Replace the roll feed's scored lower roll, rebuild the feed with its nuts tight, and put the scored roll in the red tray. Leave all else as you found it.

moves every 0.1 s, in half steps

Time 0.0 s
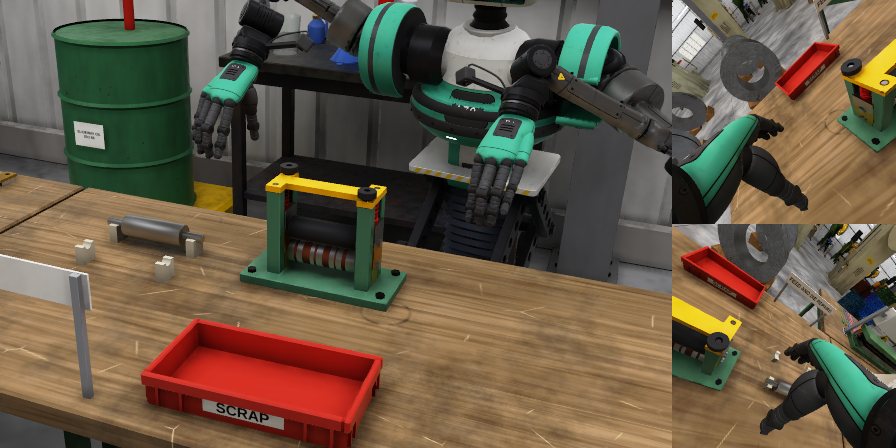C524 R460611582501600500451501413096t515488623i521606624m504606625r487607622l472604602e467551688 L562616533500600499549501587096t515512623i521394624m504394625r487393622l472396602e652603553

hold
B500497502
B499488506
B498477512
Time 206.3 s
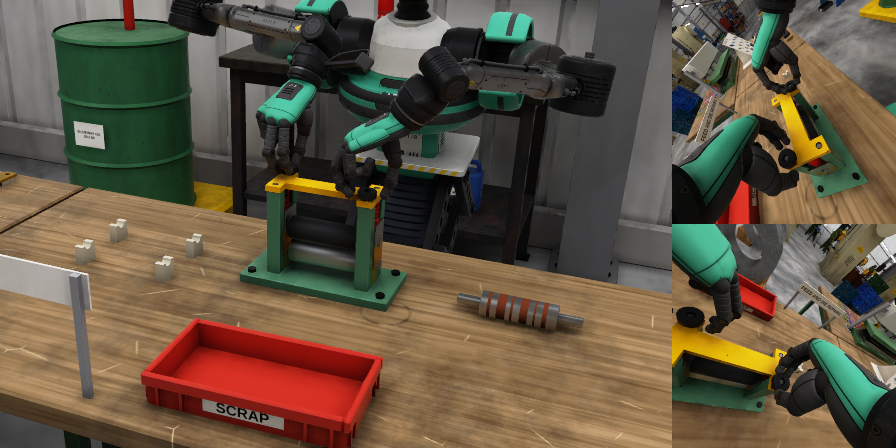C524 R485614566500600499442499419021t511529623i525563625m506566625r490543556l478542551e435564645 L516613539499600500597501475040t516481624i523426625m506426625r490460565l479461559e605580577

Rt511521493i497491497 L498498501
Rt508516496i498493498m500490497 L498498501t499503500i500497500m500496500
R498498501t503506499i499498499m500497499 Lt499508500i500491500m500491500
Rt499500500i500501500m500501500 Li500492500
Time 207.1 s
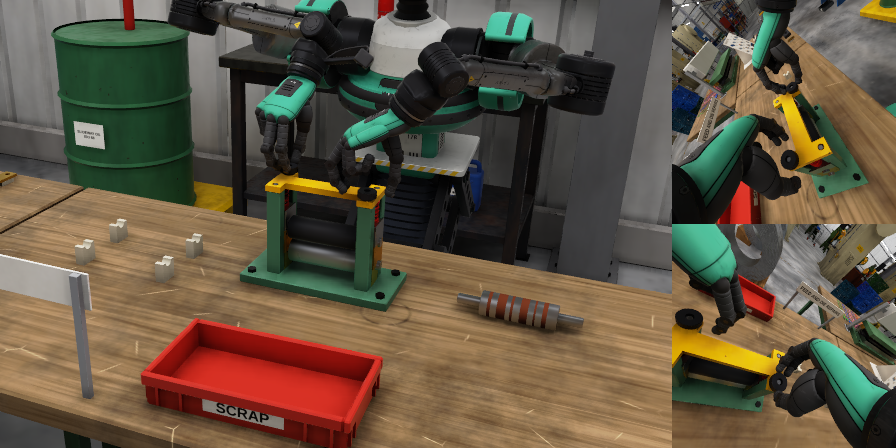C524 R485612566500600499442500419027t511526624i525567625m507569625r490543556l478542551e435564645 L516611539500600500597500475057t515489624i523417625m506417625r490460566l479461559e605579577

R501464502t502489500i500511500m500511500r500499502l500500503 L501464502
R493456504500496500500t503489500i499512500m500510500r500498506l500499504e500480512 L506458498500498500500
R461460518500484500500t503492500r500499504 L538464489500482500500
R423468535500468500500r500498504l501498504 L575476480500464500500e575486516
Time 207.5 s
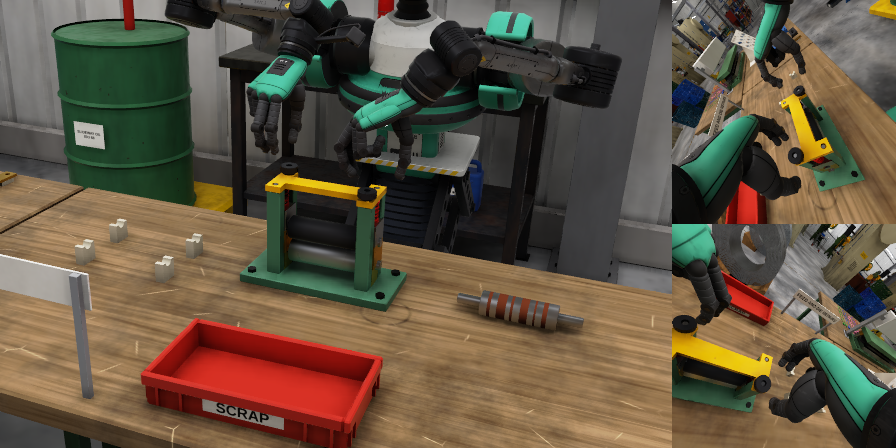C524 R479604568500600500448500414050t514514624i524579625m507580625r490541561l478541555e433561649 L521604537500600500599500484057t515489624i523417625m506417625r490460566l479461559e607576578

R399478551500458500500r500498503 L600488474499452498500e599490529
R390482554500454500500r500499503l501499503 L608496471500446500500e598494534
R389486553500454500500r500500502 L609500470500444500500
R396488548501456502500l500500502 L611502469500446500500
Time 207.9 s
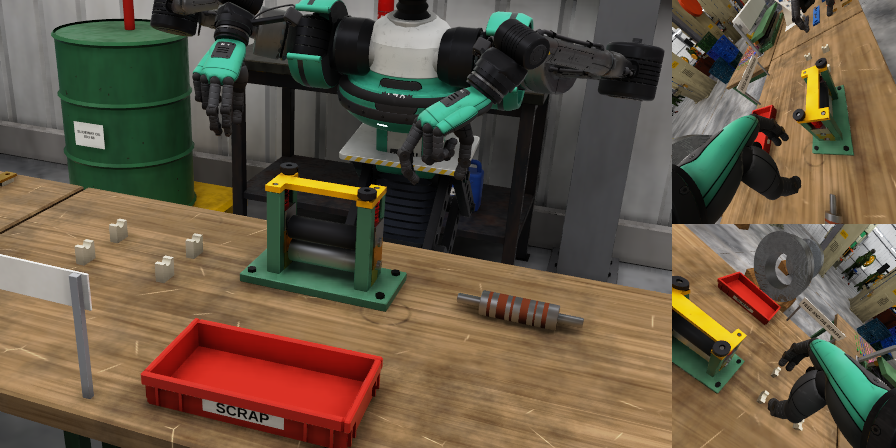C524 R456601579501600500480500402052t514513624i524580625m507580625r490539564l479539559e420570674 L544603531500600500597501524057t515489624i523417625m506417625r490460566l479461559e628575585

R416492540499466503500r500501502 L611502469502446499500
R440494529498476501500 L611504469502446499500
R469496515500486500500 L601524473499446498500
L587550477499448498500
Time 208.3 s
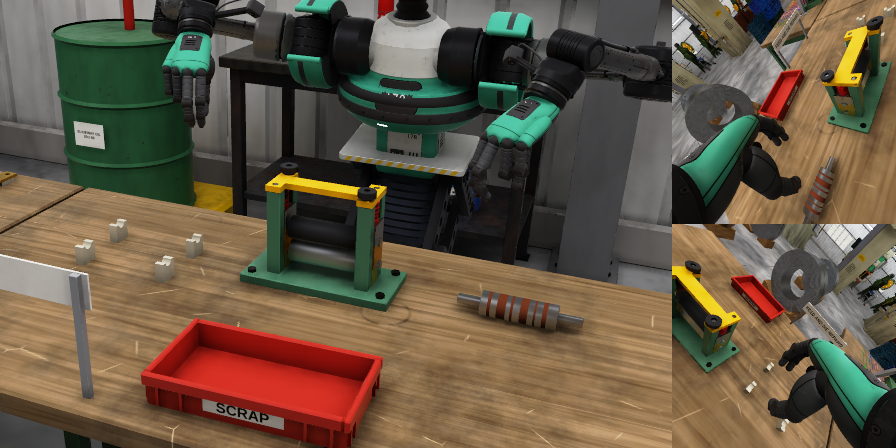C524 R445599584501600499495499400052t514513624i524580625m507580625r490540566l478539560e417575686 L567607526500600500580500560057t515489624i523417625m506417625r490460566l479461559e643578595

L560582483500456500500e539518534
L536602489500466500500
L521608496499472498500
L518602498501474497500
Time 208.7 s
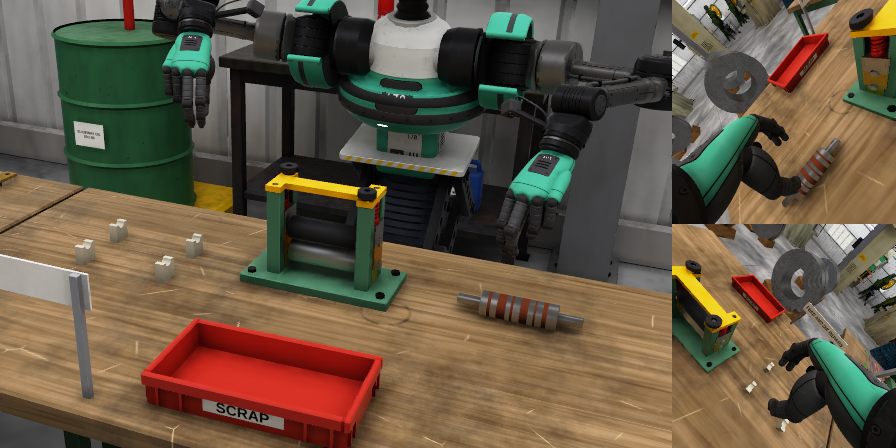C524 R445600584501600500495500400052t514513624i524580625m507580625r490540566l478539560e417575686 L575628523500600500562500579057t515489624i523417625m506417625r490460566l479461559e649583601

L513580499500480500500
L511556498500486500500
L506528498500492500500
L500510500
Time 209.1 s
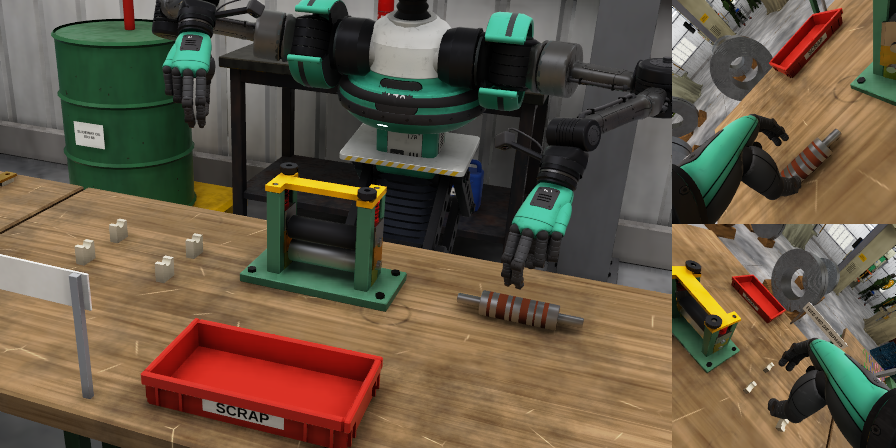C524 R446599584500600500495500400052t514513624i524580625m507580625r490540566l478539560e417575686 L577639523500600500554500584057t515489624i523417625m506417625r490460566l479461559e650585602

R498500501
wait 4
Li500499500
Lt500505501i500493501m500496501r500500504l500501501
Lt500513501i499486501m499488501r499498525l501503514
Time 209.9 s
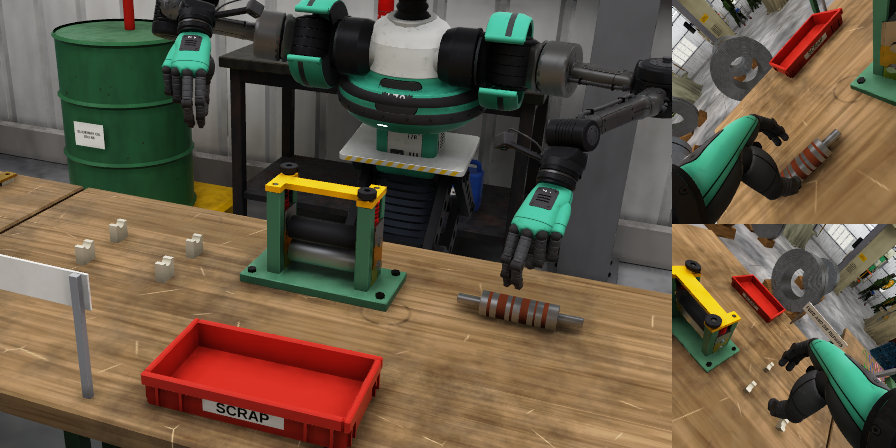C524 R445600584500600500495500400052t514513624i524580625m507580625r490540566l478539560e417575686 L576639523500600500554500584060t515491624i523415626m506416625r490460567l479461560e650586602

Lt500519499i498481499m498481500r497473550l499491538
Lt500517498i498487499m498481499r496444550l495458546
Li498491498r499442529l492433527
Lr500464507l492445505
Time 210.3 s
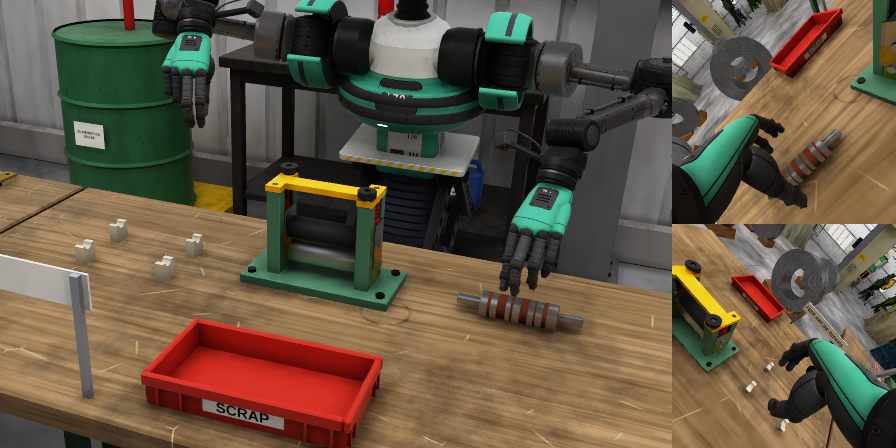C524 R445600584500600500495500400052t514513624i524580625m507580625r490540566l478539560e417575686 L576639523500600500554500584096t515511623i521396625m504395625r487413624l474424609e650586602

Lr501482498l498475495
Lr500490498l500493496
L500502500t500495501i500505501m500506500r500502498l502508504
L500508500t500490501i500511501m500512500r500510499l501510505
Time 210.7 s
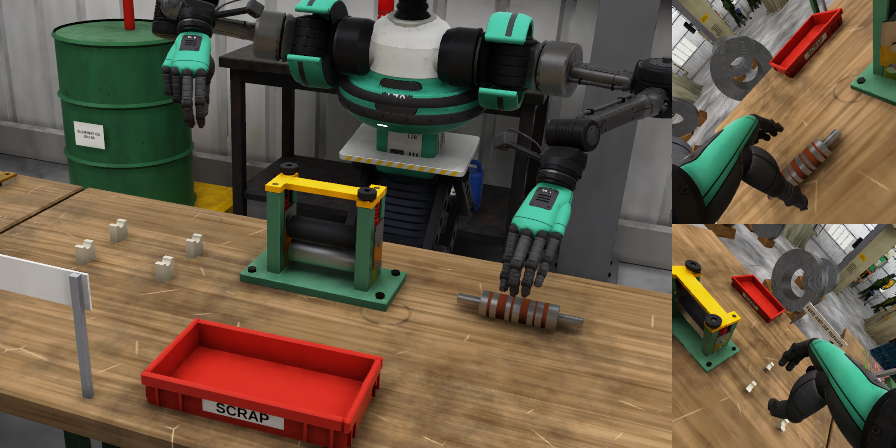C524 R445600584500600500495500400052t514513624i524580625m507580625r490540566l478539560e417575686 L576639523500600500554500584096t515511623i521395625m504395625r487396622l472401605e650586602

L503512501t500486501i500512501m500512500r500511500l500511504
L503512501t500487500i500512500m500512500r500511500l500507502
L501512502t500488500i500512500m500512500r500512500
L500514500t500497500i500502500m500502500r500506500l500500501
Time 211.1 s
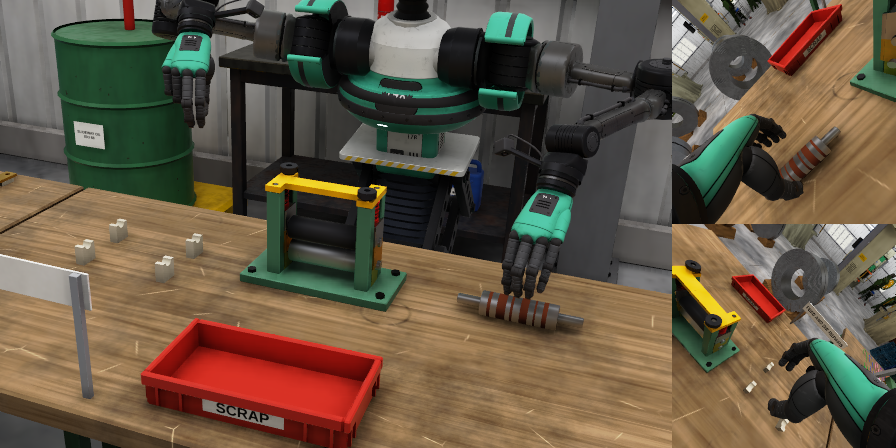C524 R445600584500600500495500400052t514513624i524580625m507580625r490540566l478539560e417575686 L577641523500600500554500584068t515495624i521412625m504411625r488412622l473412609e650586602

L500514500t501488500i500506500m500504500r500504500l500502500
L500512500500502500500t500497500i500503500m500504500r500502500
L501512502t500493500m500503500
L501514502t500502500m500501500
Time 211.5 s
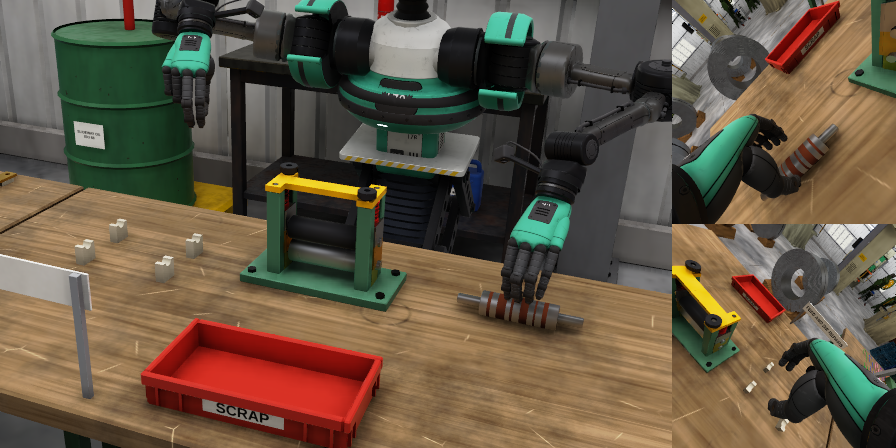C524 R445600584500600500495500400052t514513624i524580625m507580625r490540566l478539560e417575686 L577644523500600500555500583057t515488624i521416625m504416625r488416622l473414609e650587602

L501524502t500502500m500501500
L500542500
L500548500
L501542502e494504494
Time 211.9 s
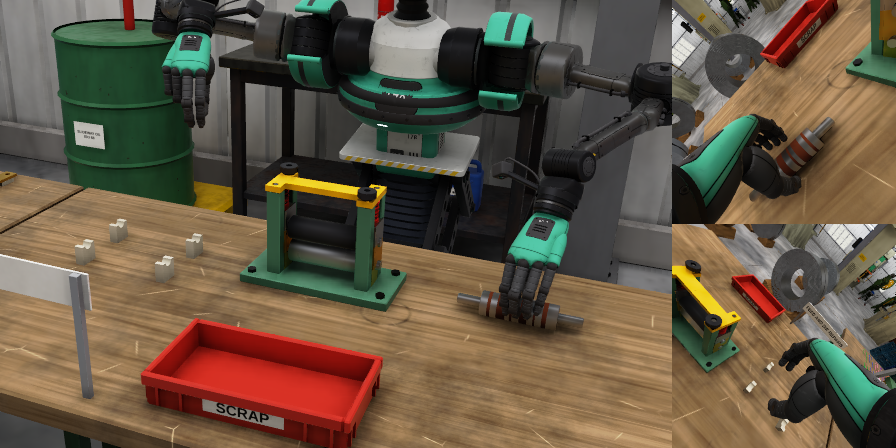C524 R445600584500600500495500400052t514513624i524580625m507580625r490540566l478539560e417575686 L577652523500600501555500583058t515489624i521417625m504416625r488417622l473414609e649588601

L500526500e499496498
L500512500
hold
hold
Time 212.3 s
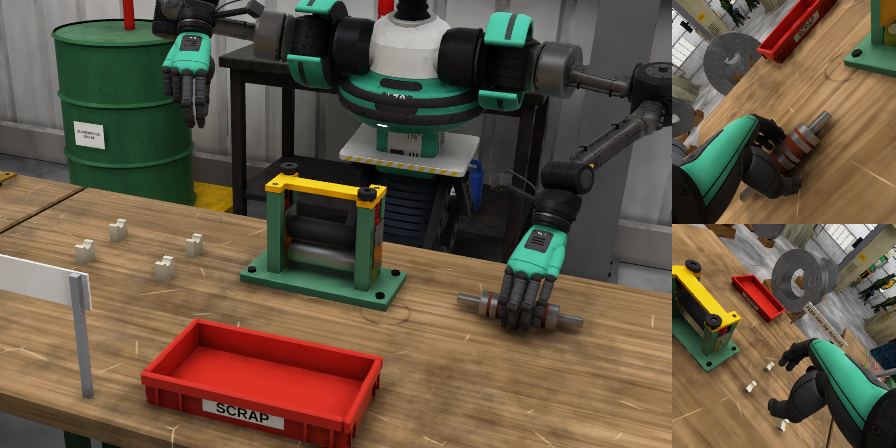C524 R445600584500600500495500400052t514513624i524580625m507580625r490540566l478539560e417575686 L577656523500600500555500583058t515489624i521417625m504417625r488417622l473414609e649588601

hold
Lt500495500i500505500m500506500r500506500l500505500
Lt500489500i500511500m500511500r500511500l500511500
Lt500488500i500512500m500512500r500512500l500511500
Lt500489500i500512500m500512500r500512500l500511500
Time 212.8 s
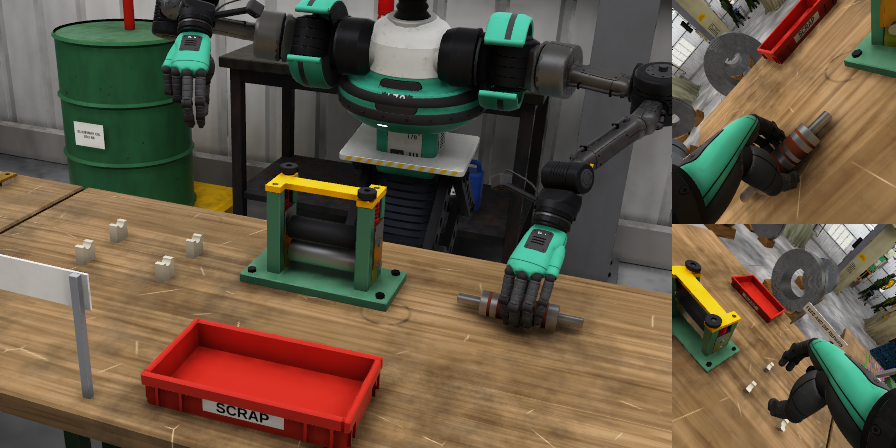C524 R445600584500600500495500400052t514513624i524580625m507580625r490540566l478539560e417575686 L577656523500600500555500583040t515480625i521425626m504426625r488426622l473424609e649588601

Lt500491500i501500500m500505500r500505500l500505500
Lt500500499i500503500m499500500r500504500l500505500
Lt501485496i500510497m500503498
Lt502471490i499519495m500508497r500504499
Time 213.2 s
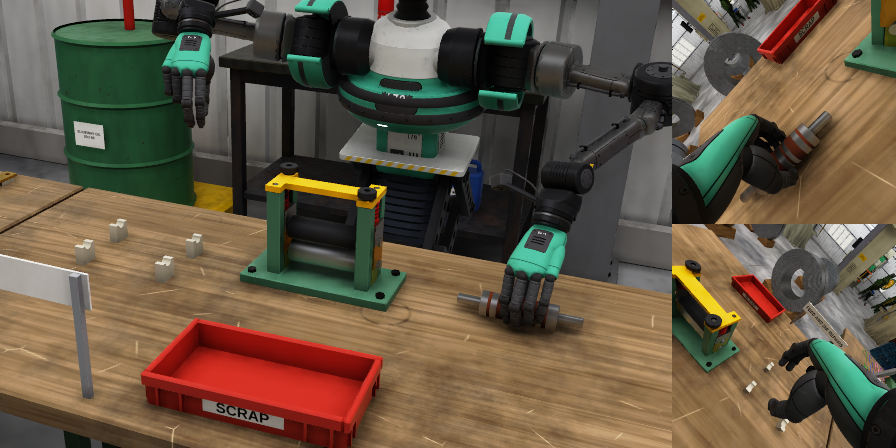C524 R445600584500600500495500400052t514513624i524580625m507580625r490540566l478539560e417575686 L577656523500600500555500583035t515478624i521427626m504429626r488432622l472431609e649588601

Lt504461485i499524493m501512496r500506498
Lt503463485r500506498
Lt503462485i500524493m500512496l500502500
hold
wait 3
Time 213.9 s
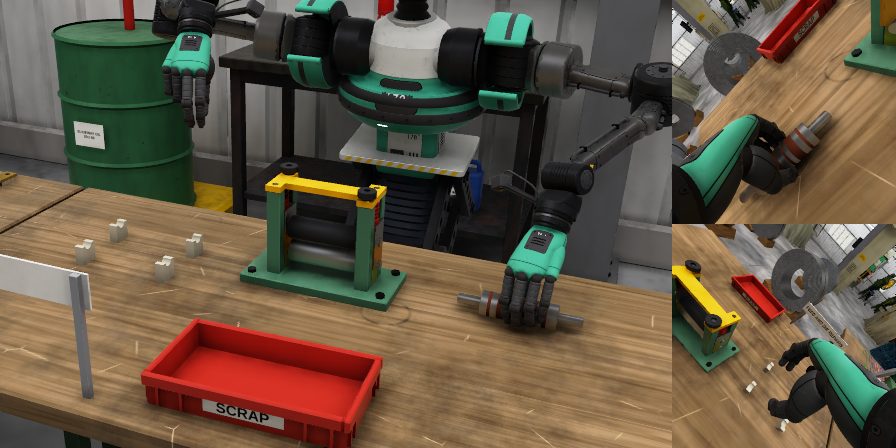C524 R445600584500600500495500400052t514513624i524580625m507580625r490540566l478539560e417575686 L577656523500600500555500583032t516476624i521428625m504431625r487433621l472434609e649588601

hold
L500494500
L500492500
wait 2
Lt502462484i500518495r501505499l501485500
Ll502487500
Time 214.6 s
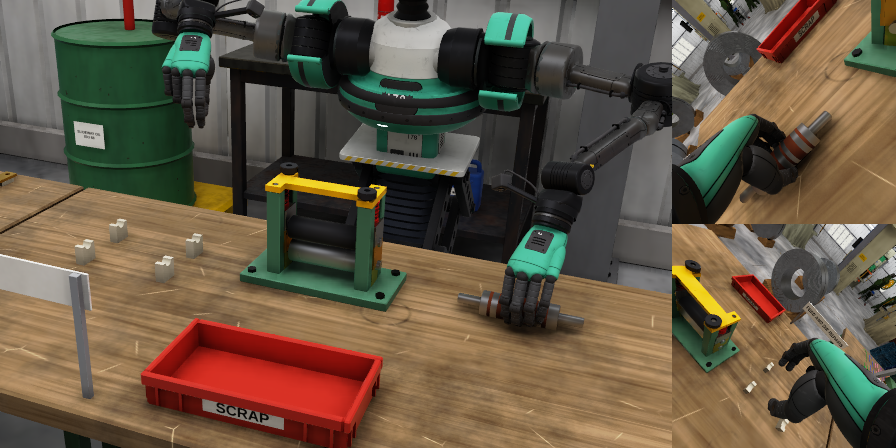C524 R445600584500600500495500400052t514513624i524580625m507580625r490540566l478539560e417575686 L577656523500600501555500583032t516476624i521428625m504431625r487433622l473426610e649588601

Li500519495l501489500
Ll500493500
hold
Li499517496l499495499
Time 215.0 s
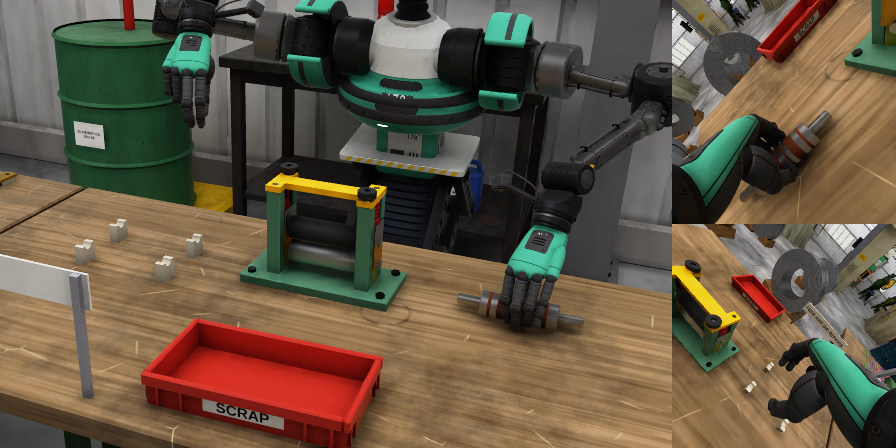C524 R445600584500600500495500400052t514513624i524580625m507580625r490540566l478539560e417575686 L577656523500600500555500583032t516476624i521427626m504431625r488433622l473416610e649588601

hold
hold
hold
L500480500
